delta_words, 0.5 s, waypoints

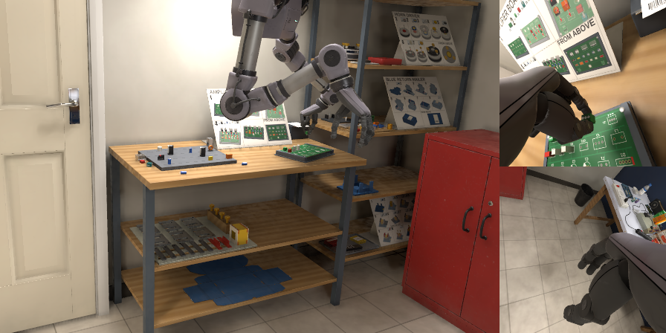R 288 281 1336, -21 98 0, 95 21 -25, 60, tips 15 9 125, 24 84 126, 5 84 125, -14 85 122, -36 84 110. L 303 466 2327, -4 99 -12, 90 -2 -43, 0, tips 15 -36 124, 21 -56 125, 5 -45 63, -12 -43 55, -28 -41 51. Base. Camera 564, 2 27 96, 100 -6 0

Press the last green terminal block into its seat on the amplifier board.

R right 0 tipaway 0 open 1t500500500i500500500m500499500r500501500l500500500 L left 3 down 11 away 13 tipaway 8 ccw 9t505480492i498519491r500500500l500501500 B500500500
